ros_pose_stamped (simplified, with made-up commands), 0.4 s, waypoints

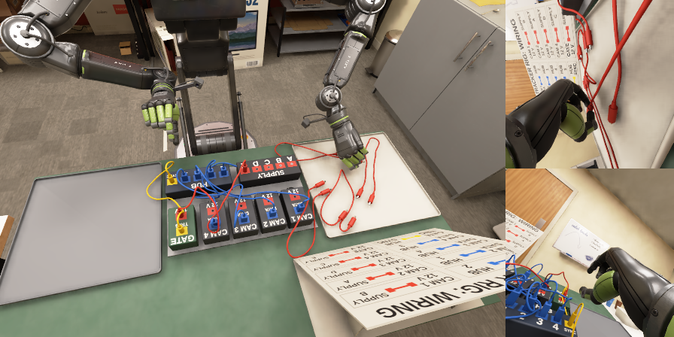R 497 -118 174, 87 6 -49, 50 -4 87, 19, tips 15 23 124, 15 70 125, 6 44 75, -10 40 66, -22 39 59. L 559 422 30, 31 70 -64, -91 40 0, 1, tips 18 -34 106, 18 -58 108, 7 -43 66, -10 -40 59, -21 -40 53. Base. Camera 918 -28 625, -54 16 -82, 21 98 5
right_pose: {position: {x: 0.4972, y: -0.1175, z: 0.1740}, orientation: {x: 0.613, y: 0.609, z: 0.379, w: 0.331}}
right_gripper: {position: 0.0192}
right_thumb: {thumb_x: 0.0151, thumb_y: 0.0227, thumb_z: 0.1244}
right_index: {index_x: 0.0154, index_y: 0.0698, index_z: 0.1251}
right_middle: {middle_x: 0.0060, middle_y: 0.0438, middle_z: 0.0745}
right_ring: {ring_x: -0.0095, ring_y: 0.0403, ring_z: 0.0656}
right_little: {little_x: -0.0217, little_y: 0.0394, little_z: 0.0595}
left_pose: {position: {x: 0.5590, y: 0.4223, z: 0.0297}, orientation: {x: -0.495, y: 0.758, z: 0.231, w: 0.357}}
left_gripper: {position: 0.0013}
left_thumb: {thumb_x: 0.0178, thumb_y: -0.0342, thumb_z: 0.1058}
left_index: {index_x: 0.0183, index_y: -0.0578, index_z: 0.1082}
left_middle: {middle_x: 0.0066, middle_y: -0.0432, middle_z: 0.0659}
left_ring: {ring_x: -0.0096, ring_y: -0.0400, ring_z: 0.0589}
left_little: {little_x: -0.0213, little_y: -0.0401, little_z: 0.0533}
base: {forward: 0.0000, left: 0.0000, turn_left: 0.000}

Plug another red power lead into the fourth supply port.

right_pose: {position: {x: 0.4971, y: -0.1177, z: 0.1739}, orientation: {x: 0.613, y: 0.609, z: 0.379, w: 0.330}}
right_gripper: {position: 0.0189}
right_thumb: {thumb_x: 0.0152, thumb_y: 0.0226, thumb_z: 0.1240}
right_index: {index_x: 0.0149, index_y: 0.0700, index_z: 0.1250}
right_middle: {middle_x: 0.0059, middle_y: 0.0430, middle_z: 0.0746}
right_ring: {ring_x: -0.0095, ring_y: 0.0399, ring_z: 0.0655}
right_little: {little_x: -0.0215, little_y: 0.0393, little_z: 0.0595}
left_pose: {position: {x: 0.5595, y: 0.4224, z: 0.0402}, orientation: {x: -0.495, y: 0.758, z: 0.231, w: 0.357}}
left_gripper: {position: 0.0000}
left_thumb: {thumb_x: 0.0180, thumb_y: -0.0395, thumb_z: 0.1030}
left_index: {index_x: 0.0193, index_y: -0.0508, index_z: 0.1052}
left_middle: {middle_x: 0.0066, middle_y: -0.0442, middle_z: 0.0633}
left_ring: {ring_x: -0.0105, ring_y: -0.0418, ring_z: 0.0562}
left_little: {little_x: -0.0213, little_y: -0.0411, little_z: 0.0513}
base: {forward: 0.0001, left: 0.0001, turn_left: -0.001}
